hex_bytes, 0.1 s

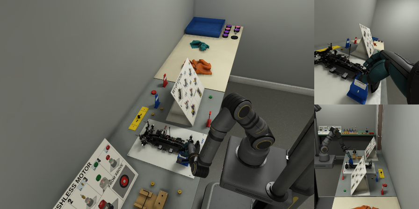R 83 936 635, -45 78 43, 39 -26 88, 28, tips 13 19 104, 17 59 105, 3 60 105. Base. Camera 1066, -4 68 73, 100 6 0

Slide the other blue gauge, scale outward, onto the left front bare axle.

8138067E7800800800A5D800800800800800800800800800800800800
